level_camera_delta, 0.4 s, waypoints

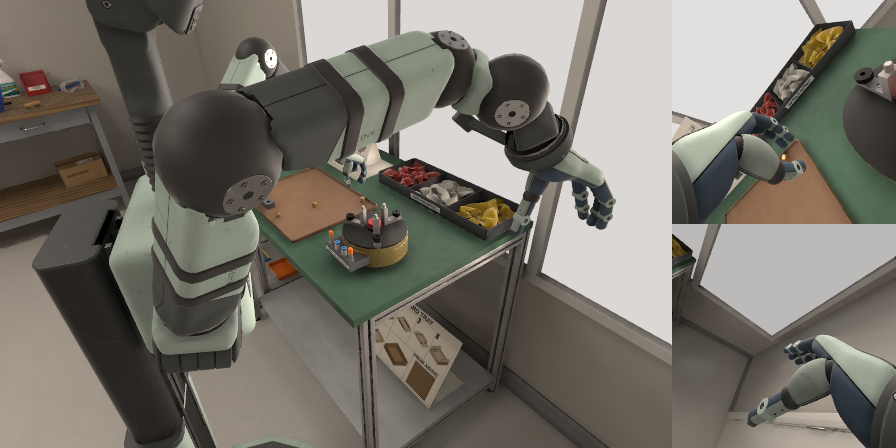R 248 304 446, 0 100 0, 97 0 23, 81, tips 13 -10 103, 18 89 104, 3 89 105, -11 90 102. L 14 601 1164, 0 100 -1, -82 -1 -57, 29, tips 13 -19 104, 20 -60 106, 5 -60 105, -8 -34 55. Base. Camera 762, -4 54 84, 100 7 0

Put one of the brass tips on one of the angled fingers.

R500500500 L526589632500446501501t500500500i500500500m500499500r500500500 B500500500
